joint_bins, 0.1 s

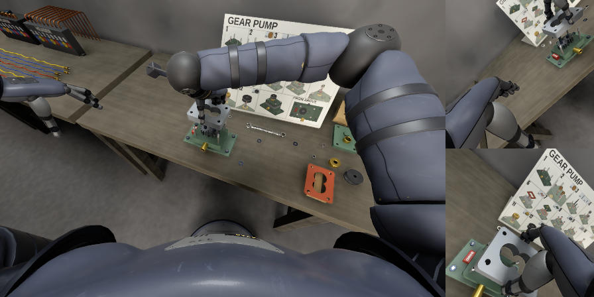R joints 99 4 -96 99 64 -99 114, 500 56 1033, 0 0 -100, 93 -36 0, 87, tips 17 -4 125, 24 98 125, 6 98 126, -10 43 56, -22 42 51. L joints 80 102 -67 121 105 -64 -10, 401 400 1092, 0 0 -100, -87 50 0, 96, tips 15 12 123, 21 -106 124, 4 -106 125, -13 -107 122, -28 -104 102. Torso joints 713. Base. Head 1 58. Camera 120 3 1409, 52 1 -85, 2 -100 0

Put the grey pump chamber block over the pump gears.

128 126 124 127 128 131 130 190 128 128 128 128 128 128 128 128 128 128 128 128 128 128 128 129 128 130 127 129 125 128 255 128 128 128 128 128 128 128 128 128 128 128 128 128 128 128 125 128 128 128 128 128
